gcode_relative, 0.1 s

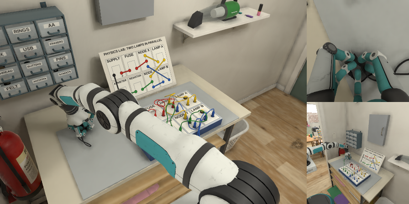R 790 124 15, 8 -28 -96, -28 92 -29, 36, tips 0 -26 133, 12 -4 139, 15 21 132, -15 21 133, -10 -4 138. Base. Camera -35 255 811, 66 -41 -63, -52 -85 1

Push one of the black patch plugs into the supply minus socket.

M100 (index) -6.3 2.0 0.5
M100 (little) 6.1 1.8 0.5
